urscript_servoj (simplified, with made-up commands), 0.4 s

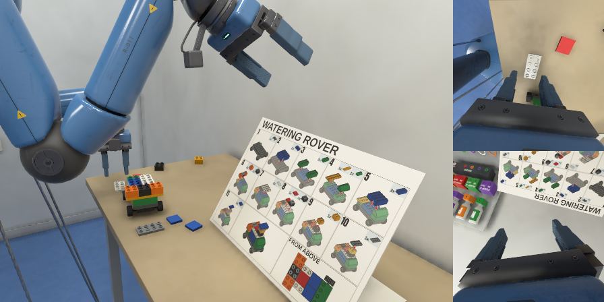R joints 4 12 141 0 -98 -32, 551 -249 410, 81 -6 -58, -25 86 -44, 94. L joints 3 -28 124 0 -96 -89, 259 225 61, 0 0 -100, 100 7 0, 47. Torso joints 741. Base. Camera 293 -762 449, 29 90 -32, 95 -30 3
right: servoj([0.0698, 0.2012, 2.4526, -0.0020, -1.7019, -0.5642])
right: rq_move(0)
left: servoj([0.0527, -0.4950, 2.1709, 0.0021, -1.6803, -1.5524])
left: rq_move(129)
set_torso([0.741])
set_base([0.000, 0.000, 0.0000])

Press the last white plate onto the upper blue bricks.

left: servoj([0.0528, -0.4954, 2.1623, 0.0021, -1.6704, -1.5522])
set_base([0.000, 0.000, 0.0001])
